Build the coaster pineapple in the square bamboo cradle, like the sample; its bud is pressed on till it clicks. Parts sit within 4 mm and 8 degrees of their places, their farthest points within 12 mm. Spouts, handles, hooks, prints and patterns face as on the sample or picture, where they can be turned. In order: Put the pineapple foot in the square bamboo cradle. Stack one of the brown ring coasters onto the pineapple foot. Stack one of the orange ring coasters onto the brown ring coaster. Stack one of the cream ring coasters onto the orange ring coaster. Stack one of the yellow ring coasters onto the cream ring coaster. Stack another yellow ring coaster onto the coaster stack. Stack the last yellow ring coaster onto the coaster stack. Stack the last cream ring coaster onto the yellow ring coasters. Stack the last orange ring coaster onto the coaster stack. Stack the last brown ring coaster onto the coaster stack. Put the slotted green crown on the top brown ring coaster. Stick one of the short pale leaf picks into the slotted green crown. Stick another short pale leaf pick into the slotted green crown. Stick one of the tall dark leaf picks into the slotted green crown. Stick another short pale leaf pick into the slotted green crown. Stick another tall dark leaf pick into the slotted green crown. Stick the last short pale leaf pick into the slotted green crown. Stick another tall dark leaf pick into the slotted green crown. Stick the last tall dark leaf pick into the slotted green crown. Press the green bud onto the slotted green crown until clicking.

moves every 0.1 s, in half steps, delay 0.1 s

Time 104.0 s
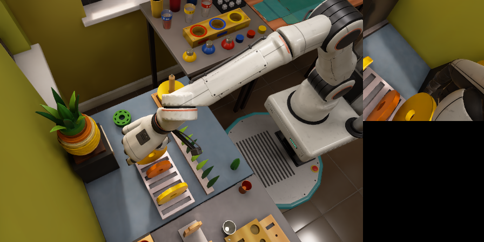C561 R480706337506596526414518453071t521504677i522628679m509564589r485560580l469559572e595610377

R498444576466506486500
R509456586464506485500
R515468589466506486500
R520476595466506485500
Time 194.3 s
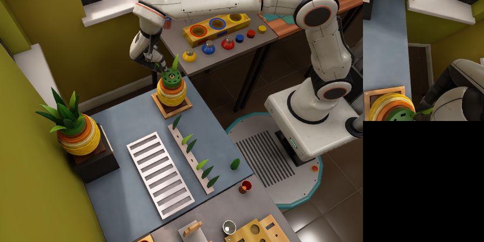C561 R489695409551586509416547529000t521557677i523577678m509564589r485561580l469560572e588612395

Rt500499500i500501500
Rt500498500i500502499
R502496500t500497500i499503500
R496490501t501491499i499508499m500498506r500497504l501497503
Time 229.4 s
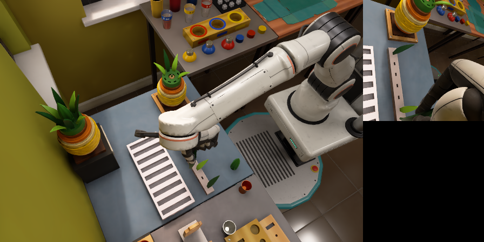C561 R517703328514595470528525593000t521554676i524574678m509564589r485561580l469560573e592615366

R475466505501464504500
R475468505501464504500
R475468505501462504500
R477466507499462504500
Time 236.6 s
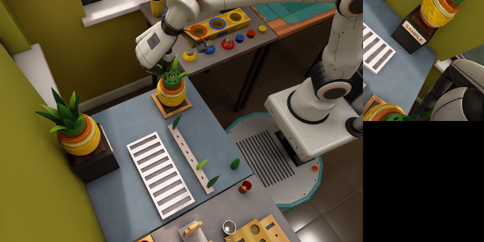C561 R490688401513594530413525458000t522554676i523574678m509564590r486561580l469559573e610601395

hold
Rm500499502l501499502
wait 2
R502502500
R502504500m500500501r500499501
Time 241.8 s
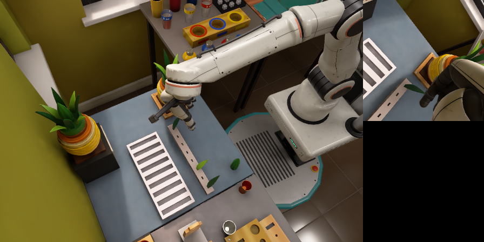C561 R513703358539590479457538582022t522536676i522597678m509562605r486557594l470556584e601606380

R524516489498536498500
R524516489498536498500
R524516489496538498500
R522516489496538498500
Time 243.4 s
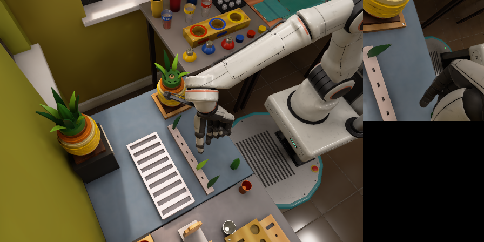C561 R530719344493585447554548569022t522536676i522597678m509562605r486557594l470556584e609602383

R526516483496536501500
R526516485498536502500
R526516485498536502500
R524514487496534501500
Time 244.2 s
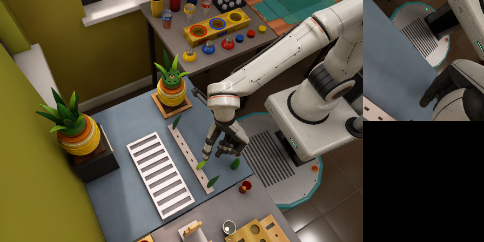C561 R538725338467582454578551537022t522536676i522597678m509562605r486557594l470556584e617600384

hold
hold
R500498502500500500500
hold
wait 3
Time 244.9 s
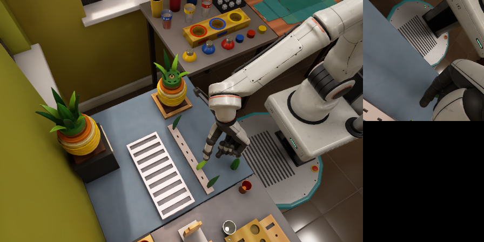C561 R538725338467582454578552536022t522536676i522597678m509562605r486557594l470556584e617600384

hold
R500500502
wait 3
R494504499
R489510495t500502500i500496500
R481516490t500504500i500494500
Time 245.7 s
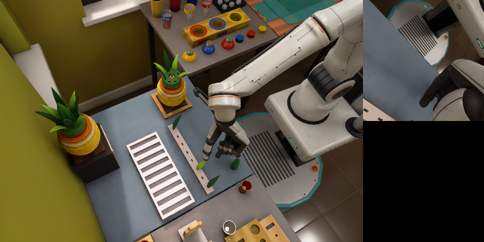C561 R537726337467582454578552536022t522536676i522597678m509562605r486557594l470556584e615600384

R477518489i500494499
R477518489t500504500i500494499
R479518489500500500500t499503500i500495500
R483518492t499503500
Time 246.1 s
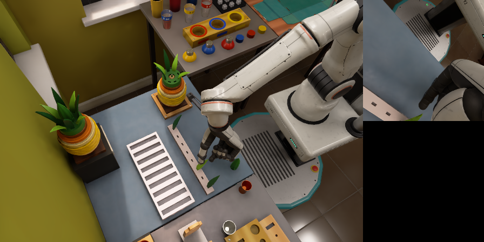C561 R532730335467583454578551536013t522541676i522590678m509562605r486557594l470556584e608603381

R483516492t500504500i500496500
R485514492t500504500i500495500
R487510492t500504500i500495500
R494506497t500504500i501495500
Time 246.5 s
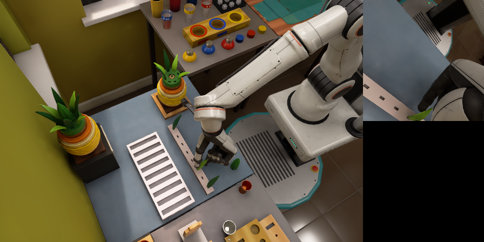C561 R528734333468583454578551536007t522545676i522585678m509562605r486557594l470556584e604604379

Rt500504500i501495500
Rt500504500i501495500
Rt499504500i500495500
Rt499504500i500495500
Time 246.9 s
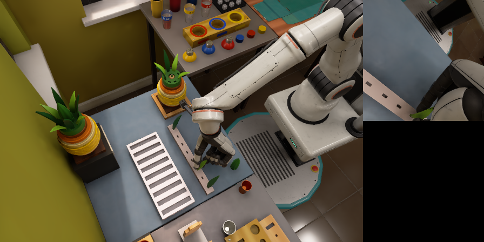C561 R527735332467583454578551536000t522551676i523578678m509562605r486557594l470556584e603605379

Rt500504500i500496500
Rt500505500
Rt501504499i501495498m500500499
Rt501508497i502490496m500500496r500501496l500501497
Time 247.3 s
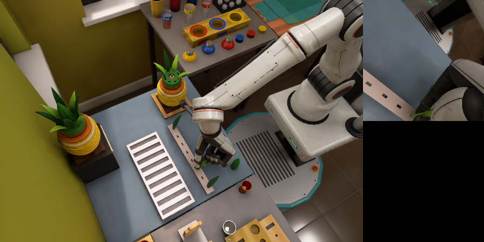C561 R527734332467582454578551536000t521553677i523575679m509562605r486557594l470556584e604605379

Rt501511496i502486495m500499495r500500496l501500496
Rt501511496i502487495m500500495r500500496l501501496
Rt501512496m500500495r500500496l501501496
Rm500500496r500500496
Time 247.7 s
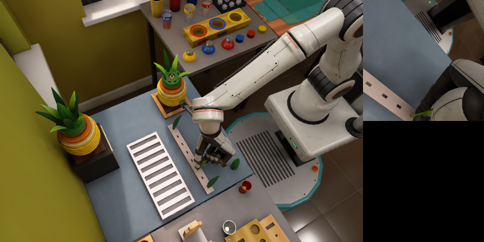C561 R527735332467582454578551536000t521554676i523574678m509561600r486557589l470556581e604605379

Rm500500496r500501496l500501497
R502496502m500500496r500501496l500501497
R502490502m500500496r499501496l500501497
R502482502m500500496r499501496l500501497
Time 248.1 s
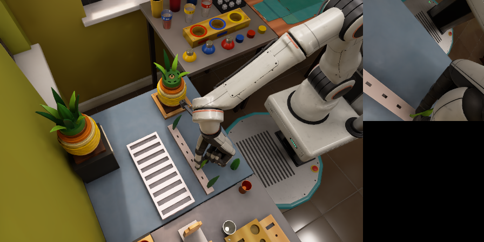C561 R527734332467583454578551536000t521554676i523574678m509562595r486558584l470558576e604605379

R502476502500498500500
R501474504500494500500m500502498r500502498l500501498
R497480508502486500500
R494488513502478500500
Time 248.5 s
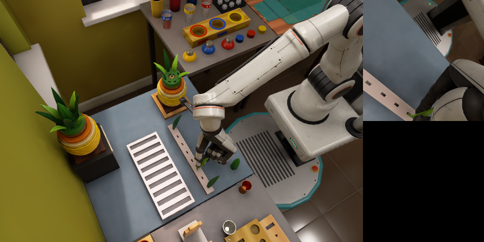C561 R527730333468582453577551538000t521554676i523574678m509562591r486559580l469559573e606604380

R490490517502470500500m500501499r499502499
R488488519502466500500
R488486519502464500500
R488486519502462500500
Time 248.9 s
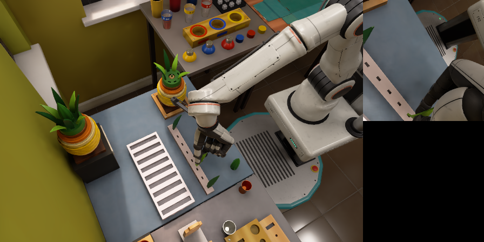C561 R526727336479583449567551554000t521554676i523574678m509564589r485561579l469560572e604604380

R488486517502462502500
R486486516502464502500
R488486519502464502500
R488486519502462502500
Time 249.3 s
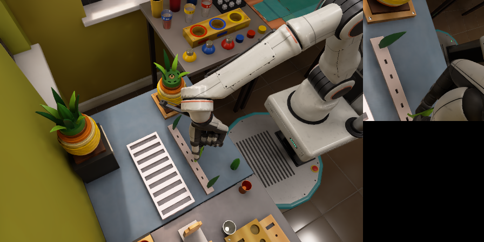C561 R524725339494584445549550571000t521554676i523574678m509564589r485561579l469560572e602605380

R488486517504462502500
R486486516504462502500
R488486517502464502500
R488486517502464502500
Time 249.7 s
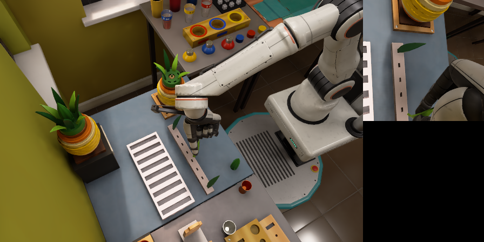C561 R521721344511584448523549584000t521554676i523574678m509564589r485561579l469560572e600606380

R488486515502462502500
R488486515499462504500
R488486515499464504500
R490486517502464502500
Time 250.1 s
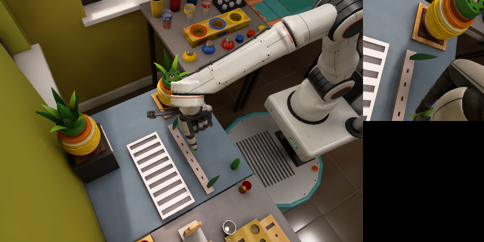C561 R519719347524585453497549587000t521554676i523574678m509564589r485561579l469560572e600607380

R490486515502462502500
R488486515499462504500
R490484515499464504500
R490484515499464504500
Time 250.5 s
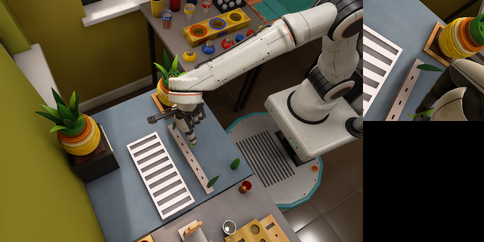C561 R517716350534585461474549583000t521554676i523574678m509564589r485561579l469560572e599607380

R490486515499462504500
R490486515500462502500
R490486513500462502500
R490484513499462504500
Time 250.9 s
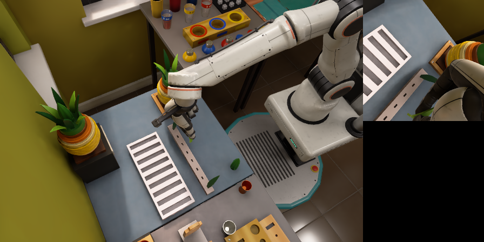C561 R515713354544586473449549571000t521554676i523574678m509564589r485561579l469560572e600606381

R490484513499462504500
R492484515499464504500
R492486515498464502500
R492486513498464502500
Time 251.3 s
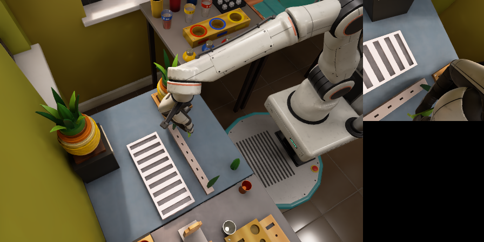C561 R513710357548586485432548555000t521554676i523574678m509564589r485561579l469560572e601605382

R492486513498462504500
R492486515498462504500
R492484515498462502500
R492484515498462502500
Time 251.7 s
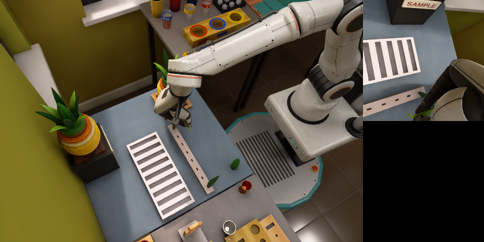C561 R511708361550587498418548533000t521554676i523574678m509564589r485561579l469560572e602605383

R492482517498464502500
R493482519498464502500
R491482523498464502500
R491482523498464502500
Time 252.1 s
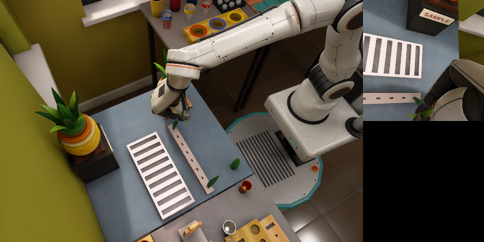C561 R509704365548587511413548507000t521554676i523574678m509564589r485561579l469560572e603604385

R491480525496462501500
R490478527496462501500
R490476531498462502500
R490476533498464500500
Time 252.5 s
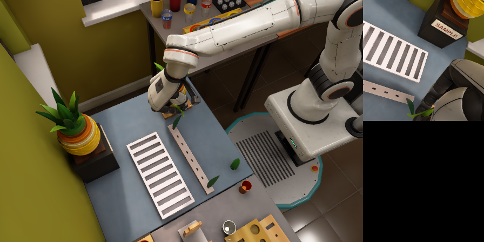C561 R505700372542587524415547478000t521554676i523574678m509564589r485561579l469560572e604604387

R490476533498462500500
R489476535498462500500
R491474537498464500500t502512496i502488496
R489474539496462498500
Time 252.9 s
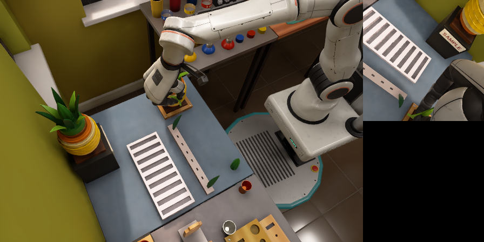C561 R502695380534588534425547454000t521555676i523574678m509564589r485561579l469560572e604604390

R489476539498462498500
R489478537498462498500
R491480537498462500500
R489482537498462500500
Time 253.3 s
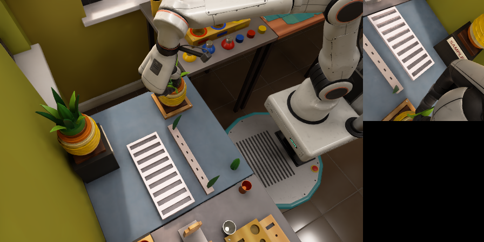C561 R499690388524588541442547433000t521555676i523574678m509564589r485561579l469560572e601605392

R491486535498464498500
R494490531498464498500
R494496530498466498500
R497500526500468498500
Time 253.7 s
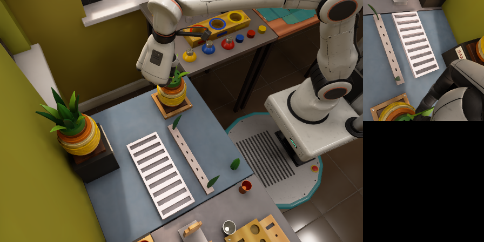C561 R497688395514589544461546420000t521555676i523574678m509564589r485561579l469560572e599606394

R498502518500476498500
R501502510500486498500
hold
hold
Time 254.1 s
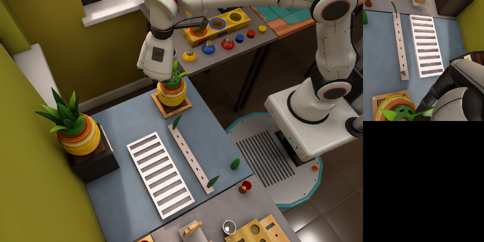C561 R495688399507589546477546414000t521555676i523574678m509564589r485561579l469560572e596607395

hold
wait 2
R502498500500498500500
hold
R499502496500502498500
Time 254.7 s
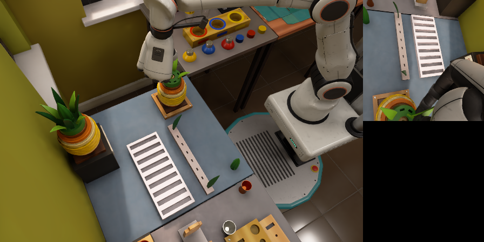C561 R495688399507589546478546414000t521555676i523574678m509564589r485561579l469560572e596607395

R495506491501504494500
R493508489501504494500
R495506491501504494500
R499504496
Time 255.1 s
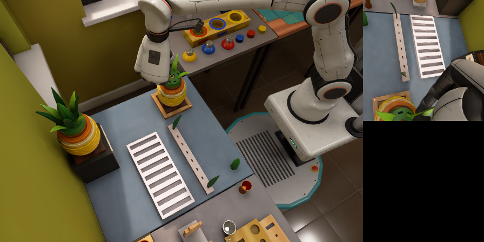C561 R494690397511588546477547415000t521555676i523574678m509564589r485561579l469560572e593609394

R500504500
R500504502
R500504502
R500504502
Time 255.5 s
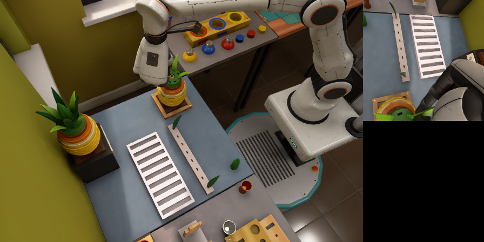C561 R494691397513588546477548415000t521555676i523574678m509564589r485561579l469560572e591610394

R502504500500500502500
R504506501499500504500
R506504499501500506500
hold
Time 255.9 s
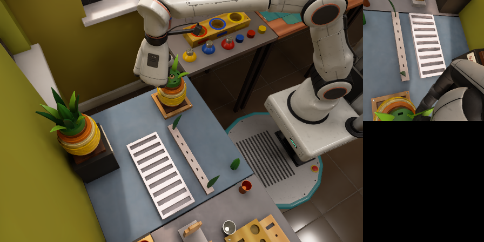C561 R494692397511588546476547415000t521555676i523574678m509564589r485561579l469560572e592610394

hold
hold
R506502501503504510500
R512504500505506521500
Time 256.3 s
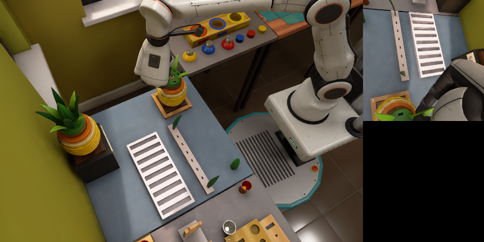C561 R494693397509588547475548416000t521555676i523574678m509564589r485561579l469560572e593609394

R517504496507504525500
R517506494507502523500
R511510495
R504508499
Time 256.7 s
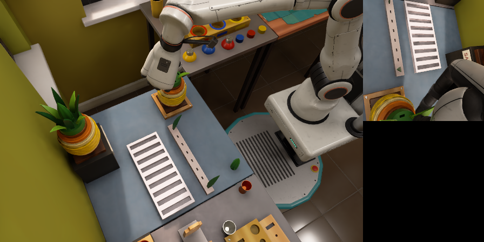C561 R496694396497586551465547419000t521555676i523574678m509564589r485561579l469560572e605603393

R502506502
hold
hold
hold
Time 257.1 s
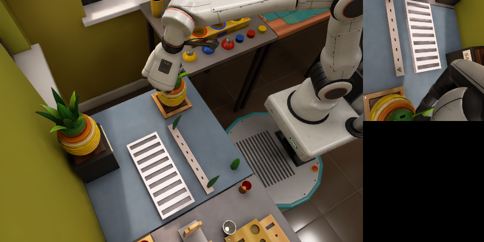C561 R496695396497586551465547419000t521555676i523574678m509564589r485561579l469560572e606603393

R502500502t501506498i501494498
R502498502t501500500i500499500
Rt500499500i500501500
Rt500499500i500501500
Rt500498500i500502500
